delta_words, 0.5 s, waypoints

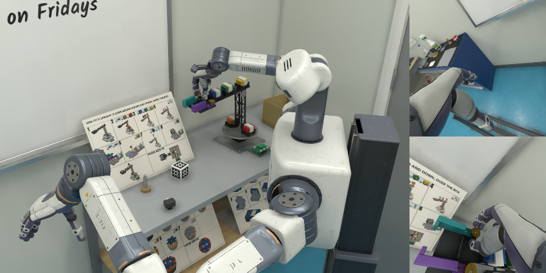R -10 760 1726, -5 100 7, -52 -8 85, 29, tips 15 25 124, 24 69 125, 6 69 125, -10 41 66, -22 39 60. L -332 707 813, 0 100 0, 98 0 -19, 96, tips 15 12 123, 21 -106 124, 4 -106 125, -13 -107 122, -28 -104 102. Base. Camera 1039, 1 48 87, 100 -1 0

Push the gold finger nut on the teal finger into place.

R left 1 tipleft 1 close 25t500505500i500490500m500494500r500500500l501500499 B500500500
